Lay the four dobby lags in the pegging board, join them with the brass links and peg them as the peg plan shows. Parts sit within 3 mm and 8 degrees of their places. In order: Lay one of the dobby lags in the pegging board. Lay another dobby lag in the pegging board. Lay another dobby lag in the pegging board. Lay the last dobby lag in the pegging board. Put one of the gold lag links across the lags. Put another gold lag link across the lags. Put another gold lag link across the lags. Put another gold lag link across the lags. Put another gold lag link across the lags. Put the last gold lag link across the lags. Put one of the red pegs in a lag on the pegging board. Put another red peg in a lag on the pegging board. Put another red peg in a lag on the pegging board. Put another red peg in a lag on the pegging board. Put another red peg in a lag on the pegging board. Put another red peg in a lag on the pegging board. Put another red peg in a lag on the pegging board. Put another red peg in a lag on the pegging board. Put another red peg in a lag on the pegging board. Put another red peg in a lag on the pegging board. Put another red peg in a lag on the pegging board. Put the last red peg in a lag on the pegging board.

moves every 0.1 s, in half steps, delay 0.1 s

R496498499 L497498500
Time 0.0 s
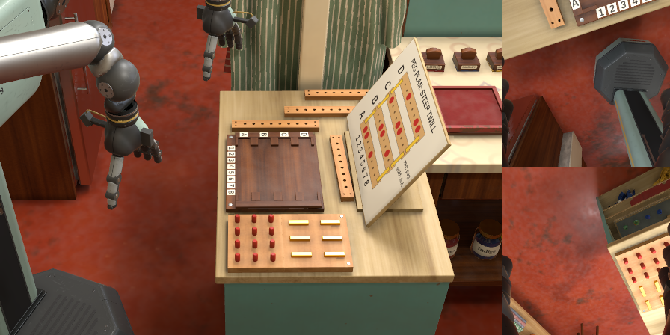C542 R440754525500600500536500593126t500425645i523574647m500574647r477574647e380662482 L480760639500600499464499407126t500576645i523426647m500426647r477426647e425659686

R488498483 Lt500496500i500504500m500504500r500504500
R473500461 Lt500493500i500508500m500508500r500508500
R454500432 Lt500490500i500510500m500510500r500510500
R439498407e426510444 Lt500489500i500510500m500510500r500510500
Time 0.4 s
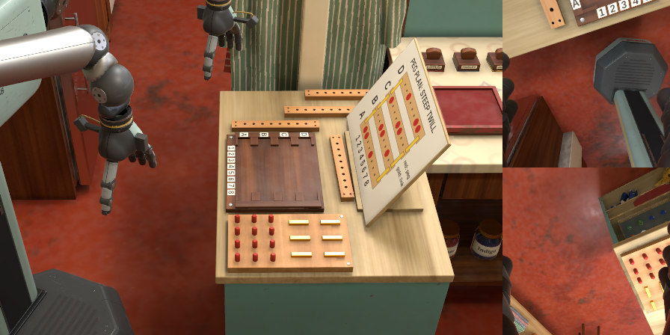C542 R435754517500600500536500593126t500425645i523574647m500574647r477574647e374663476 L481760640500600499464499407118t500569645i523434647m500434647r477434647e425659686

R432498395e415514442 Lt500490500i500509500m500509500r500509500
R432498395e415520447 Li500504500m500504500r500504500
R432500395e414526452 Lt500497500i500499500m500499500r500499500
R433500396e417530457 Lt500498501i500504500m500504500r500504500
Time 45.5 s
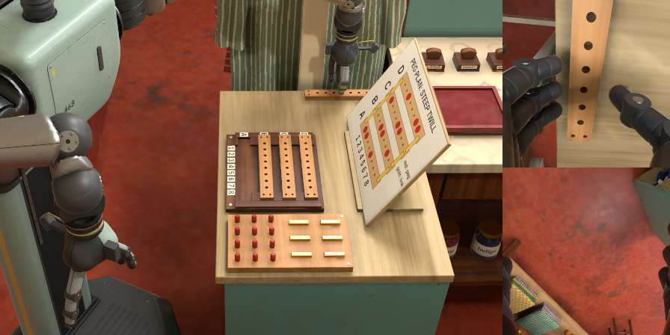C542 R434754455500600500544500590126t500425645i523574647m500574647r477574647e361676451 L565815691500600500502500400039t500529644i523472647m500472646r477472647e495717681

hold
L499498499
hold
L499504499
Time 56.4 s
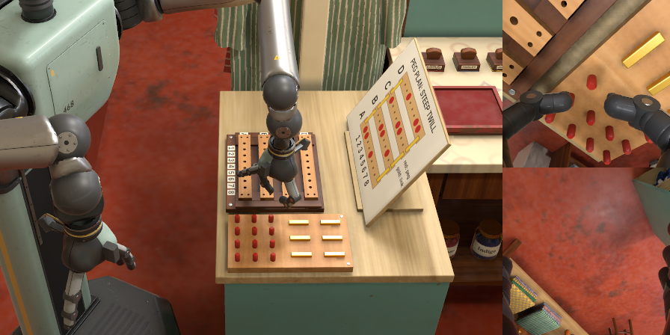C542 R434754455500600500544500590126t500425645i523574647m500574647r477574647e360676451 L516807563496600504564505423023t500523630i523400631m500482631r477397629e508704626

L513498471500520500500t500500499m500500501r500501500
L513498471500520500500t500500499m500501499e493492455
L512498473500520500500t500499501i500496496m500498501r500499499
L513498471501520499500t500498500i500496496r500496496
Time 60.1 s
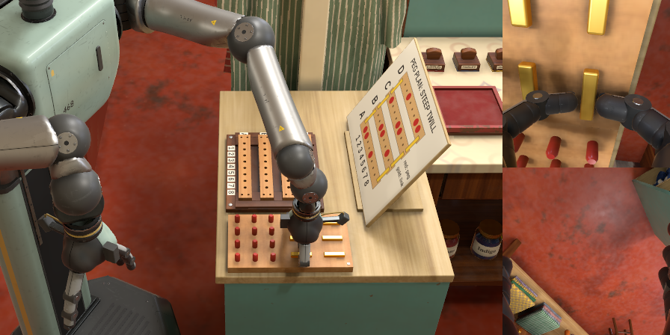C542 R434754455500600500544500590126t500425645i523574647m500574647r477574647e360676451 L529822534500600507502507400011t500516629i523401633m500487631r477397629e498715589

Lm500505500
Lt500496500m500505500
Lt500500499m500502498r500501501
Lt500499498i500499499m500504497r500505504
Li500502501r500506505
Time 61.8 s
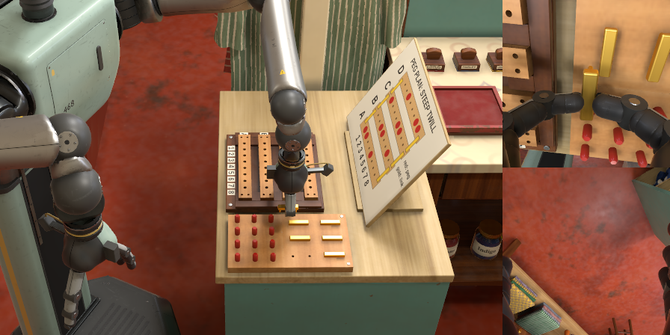C542 R434754455500600500544500590126t500425645i523574647m500574647r477574647e360676451 L521812569500600506502506400006t500514629i523410639m500490631r477412640e509704631

L470498620
L471498618
L470500620e478496605
L470500617
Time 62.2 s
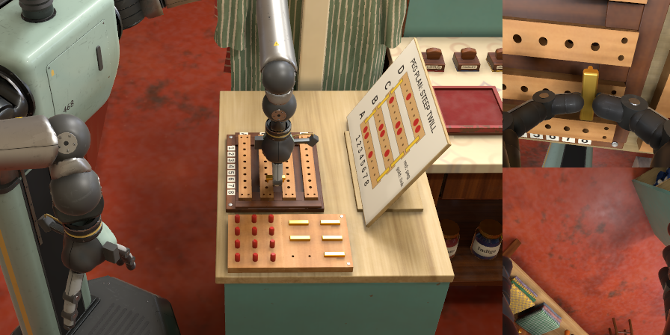C542 R434754455500600501544500590126t500425645i523574647m500574647r477574647e360676451 L514812595500600506502506400006t500514629i523410639m500491631r477413641e505703656

L470498614
L468498616
L471498610e440534614
L475500597501500501500
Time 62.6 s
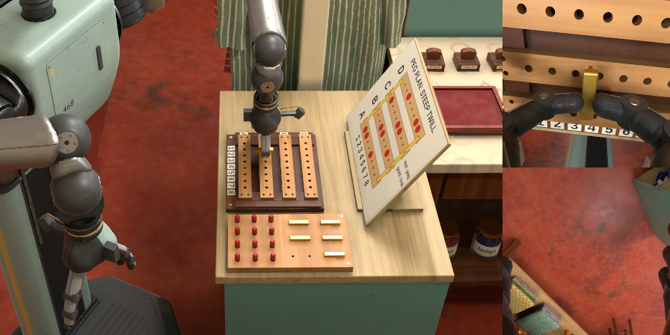C542 R434754455500600500544500590126t500425645i523574647m500574647r477574647e361676451 L507812620500600506502506400006t500514629i523410639m500490631r477413641e493707682

L480502580
L486508553
L491514530
L496510513
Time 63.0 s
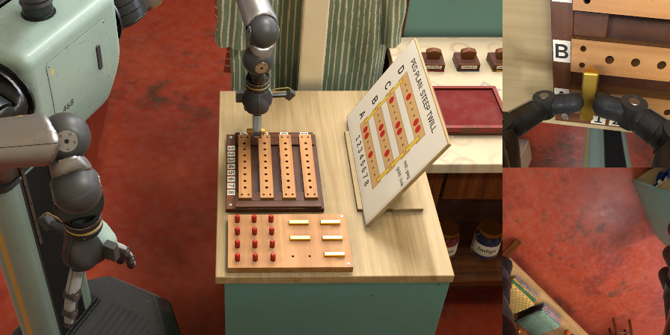C542 R434754455500600500544500590126t500425645i523574647m500574647r477574647e361676451 L503814635500600506502506400006t500514629i523410639m500490631r477413641e484712694

hold
hold
L496498502
hold
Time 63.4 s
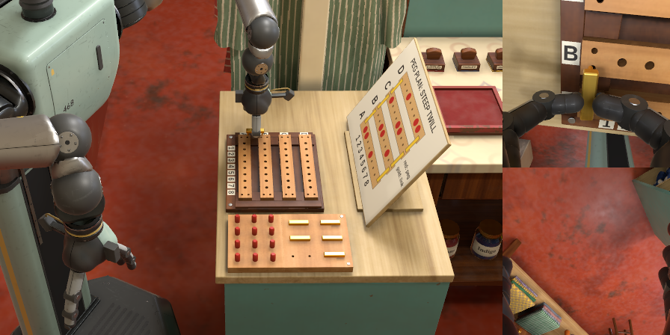C542 R434754455500600500544500590126t500425645i523574647m500574647r477574647e361676451 L503815636500600507502507400006t500514629i523410639m500490631r477413641e484712694

L496500499
L497504497499498499500
L497506497
L499506499
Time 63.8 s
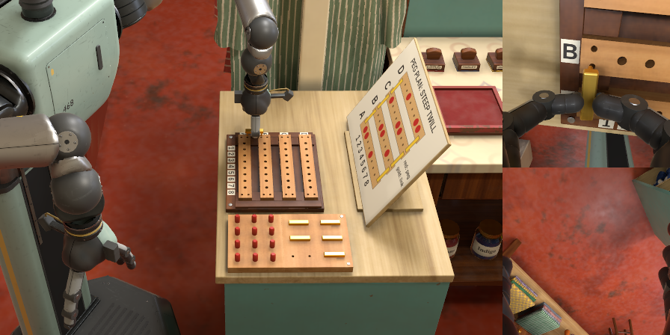C542 R434754455500600500544500590126t500425645i523574647m500574647r477574647e361676451 L503815636500600507503507400006t500514629i523410639m500490631r477413641e484713694

L499504499
L499504501
L499504501
hold
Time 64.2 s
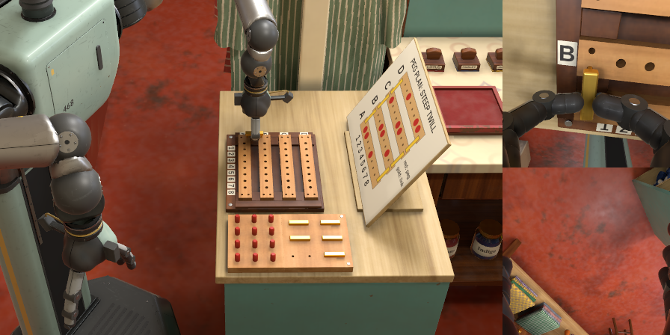C542 R434754455500600500544500590126t500425645i523574647m500574647r477574647e361676451 L503817636500600506503506400006t500514629i523410639m500491631r477413641e484713694

L497498500
hold
hold
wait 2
L499498499
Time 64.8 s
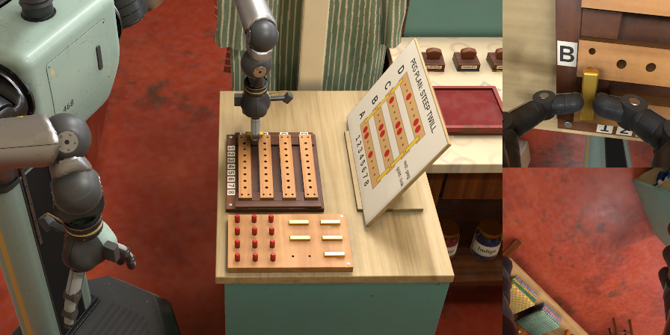C542 R434754455500600500544500590126t500425645i523574647m500574647r477574647e361676451 L503817635500600506503506400006t500514629i523410639m500491631r477413641e484713694

hold
hold
hold
L497502500
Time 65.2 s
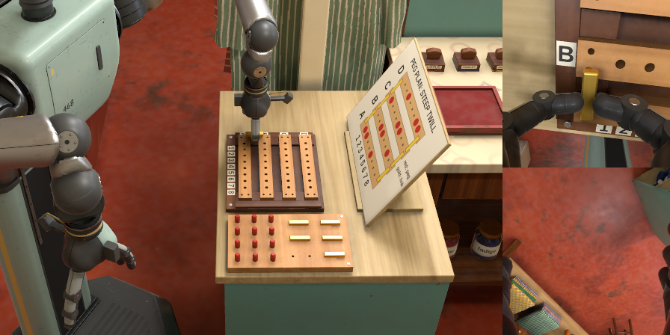C542 R434754455500600500544500590126t500425645i523574647m500574647r477574647e361676451 L503817635500600506503506400006t500514629i523410639m500490631r477413641e485713693

L497506500t500498499i500497498m500503499
L499508501t500499500i500499499m500501500
L499508501t500501500i500499500m500499500
hold
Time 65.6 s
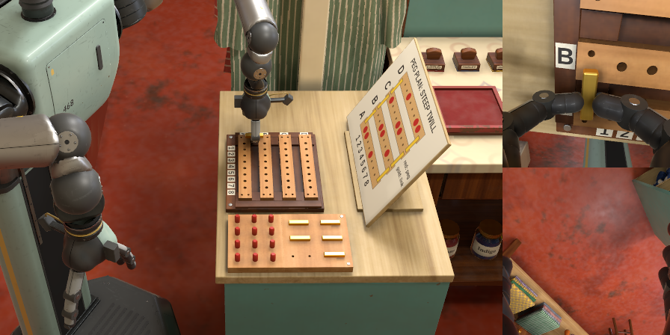C542 R434754455500600500544500590126t500425645i523574647m500574647r477574647e361676451 L503819635500600506503506400006t500514629i523409639m500490631r477413641e485713693

Lt500502500i500501501m500499500
Lt500502500i500501501m500498500
Lt500504500i500499499m500496500r500498499
Lt500506500i500493495m500493500r500491494
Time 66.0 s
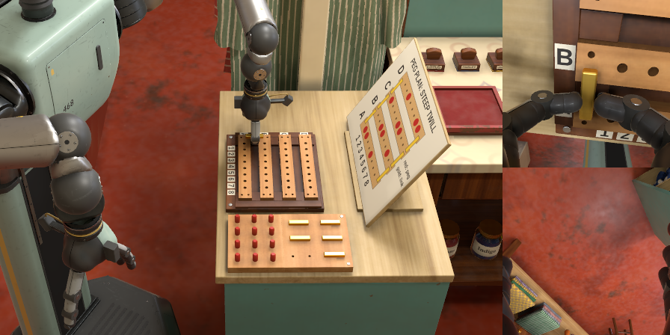C542 R434754455500600500544500590126t500425645i523574647m500574647r477574647e361676451 L503819635500600506503506400010t500516629i523411640m500488631r477413641e485714693

L499496499t500504500i500491493r500489492
L503476491i500492494r500490492
L509458478r500492493
L522468444i500496497r500494495
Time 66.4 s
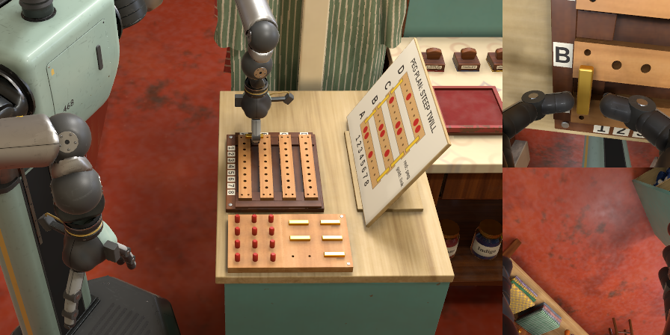C542 R434754455500600500544500590126t500425645i523574647m500574647r477574647e361676451 L504814633500600506503506400019t500520629i523404635m500483631r477402633e486712692

L538488410i500496497
L548498391i500496497
L549500384i500496496
L549498384t500499500i500496496
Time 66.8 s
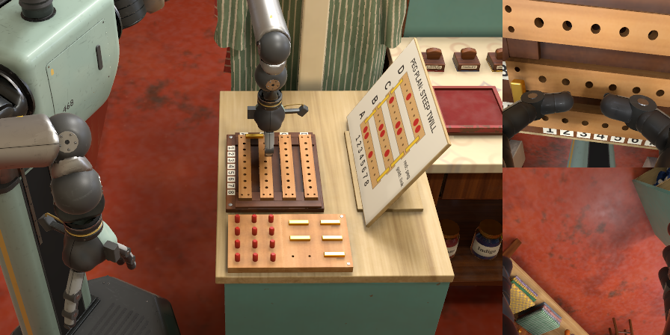C542 R434754455500600500544500590126t500425645i523574647m500574647r477574647e361676451 L514813610500600507503507400020t500520629i523401632m500482631r477398629e501708669

L546496390
L545498391499502499500e530494386
L546498390
L549498387
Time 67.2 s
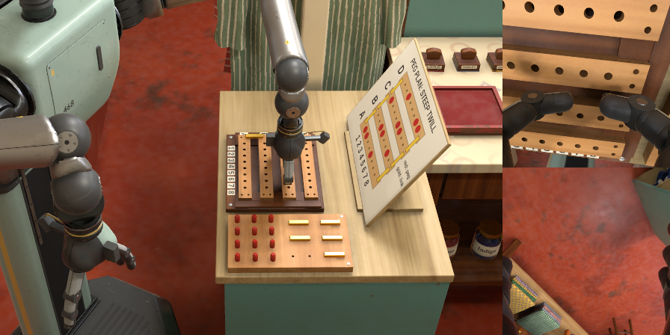C542 R434754455500600500544500590126t500425645i523574647m500574647r477574647e360676451 L525813585500600507502507400019t500520629i523398629m500482631r477398629e508707644

L548498388
L548498388500500500500
L548498388
L544498395
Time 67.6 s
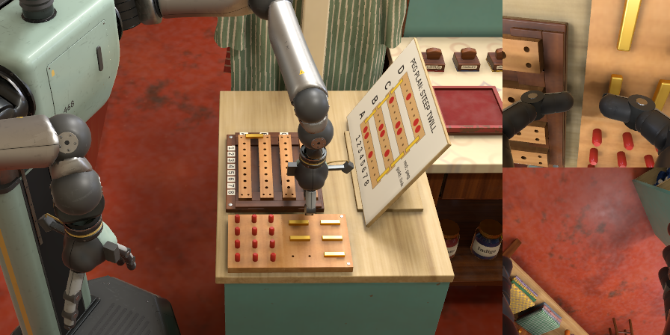C542 R434754455500600500544500590126t500425645i523574647m500574647r477574647e360676451 L536813560499600507502507400019t500519629i523398629m500482631r477398629e508710616

L542498403e459518365
L538502415
L536504424e437544375
L528512441e433560387
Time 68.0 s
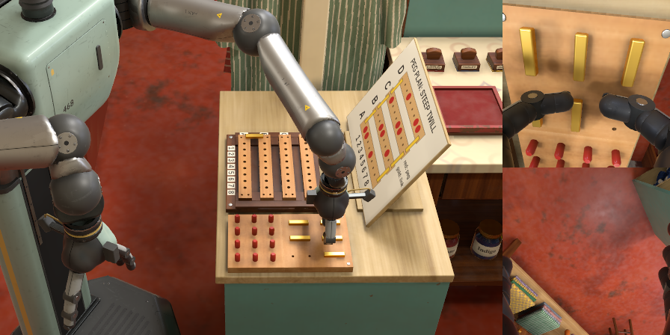C542 R434754455500600500544500590126t500425645i523574647m500574647r477574647e360676451 L545814540499600507502507400019t500519629i523398629m500482631r477398629e498716588

L520520461e440566418
L509520481e462550456
Le480528484
L500502506
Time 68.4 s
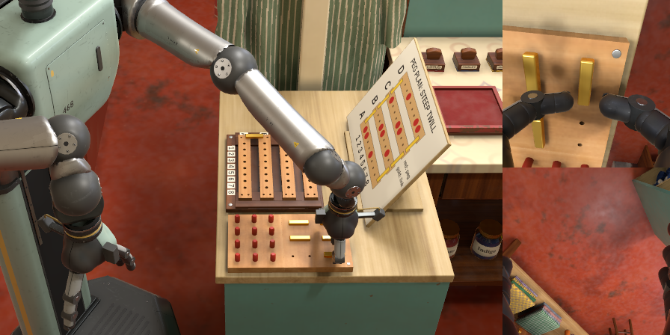C542 R434754455500600500544500590126t500425645i523574647m500574647r477574647e360676451 L548818534499600507502507400019t500519629i523398629m500482631r477398629e489726576

hold
hold
L497506509
L498516511t500498500m500502500
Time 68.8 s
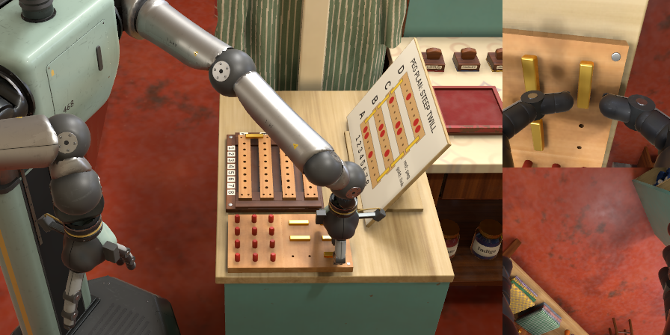C542 R434754455500600500544500590126t500425645i523574647m500574647r477574647e360676451 L548818534500600507502507400019t500519629i523398629m500482631r477398629e489727576

L496520510t500495500m500505500
L496516507m500505500
L495510506t500496500m500505500
Lt500496500m500506500
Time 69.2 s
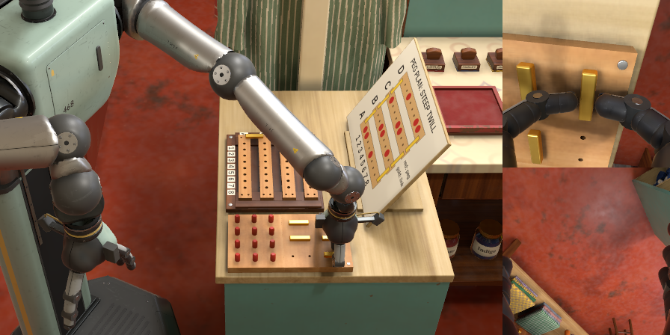C542 R434754455500600500544500590126t500425645i523574647m500574647r477574647e360676451 L548822535500600507502507400010t500515629i523398629m500487631r477398629e489729576

Lm500505500
Lt500501499m500501499
Lt500500498i500502502m500503497r500502501
Lt500499498i500505504m500504497r500506505
Lt500497499i500506505m500505498r500506505
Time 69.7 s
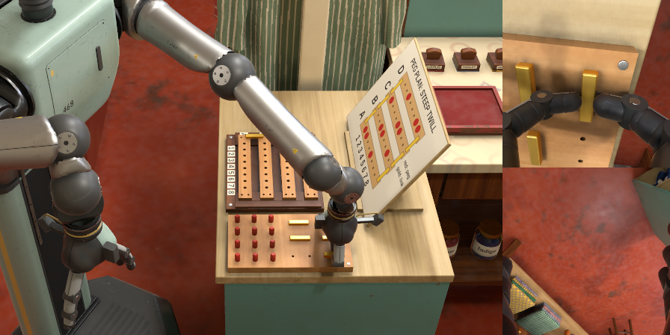C542 R434754455500600500544500590126t500425645i523574647m500574647r477574647e360676451 L548822535500600507502507400008t500515629i523398630m500489630r477399630e489729576

L497494506i500506505m500504499r500505504
L497484506i500506505r500506505
L499470507i500507505r500507505
L496454513i500507505m500504498r500507504
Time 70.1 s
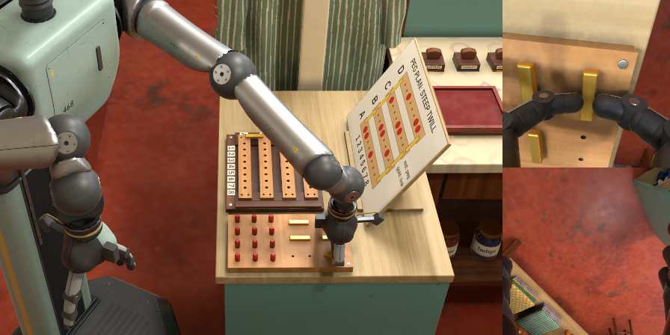C542 R434754455500600500544500590126t500425645i523574647m500574647r477574647e360676451 L548821535500600507502507400006t500514629i523405636m500490631r477406636e490726577

L489448526500498500500r500505503
L482466554t500497498i500504503r500504502
L474486577
L472492591
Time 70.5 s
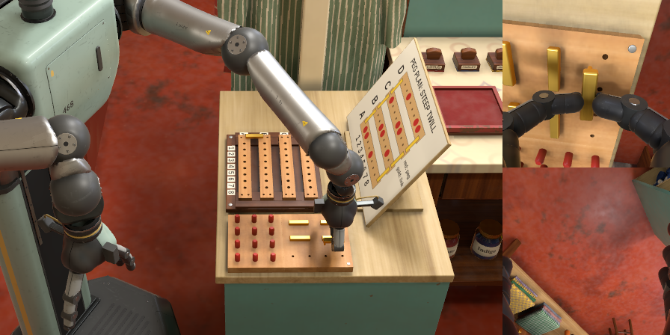C542 R434754455500600501544500590126t500425645i523574647m500574647r477574647e360676451 L546813542500600507503507400006t500514629i523411640m500490631r477412640e501714595

L465496602i500500499r500501501
L461498612501502501500
L460498616
L460498619i500501500
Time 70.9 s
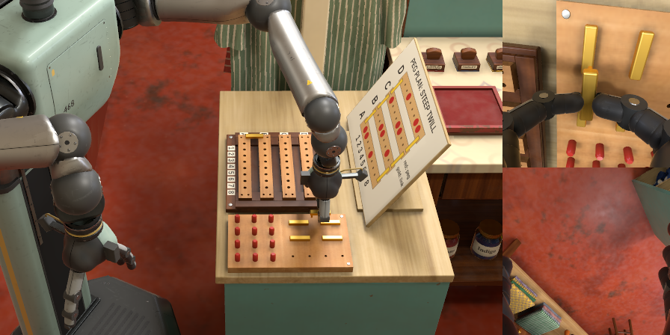C542 R434754455500600500544500590126t500425645i523574647m500574647r477574647e360676451 L539812565501600507503507400006t500514629i523413640m500490631r477413641e509708623

L463500621
L464500617
L463500619
L463498619
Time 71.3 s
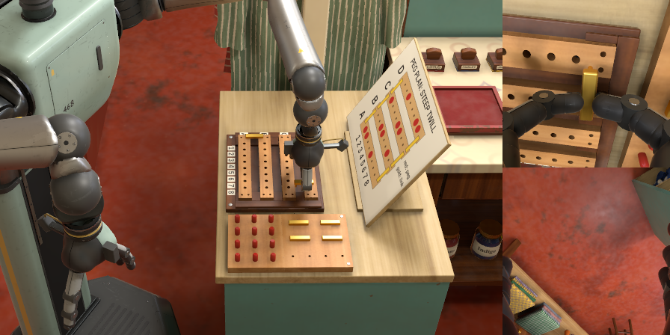C542 R434754455500600500544500590126t500425645i523574647m500574647r477574647e360676451 L531812590500600507503507400006t500514629i523414640m500490631r477414641e507707650

L464498617499500501500
L461498620
L463498619
L465498607
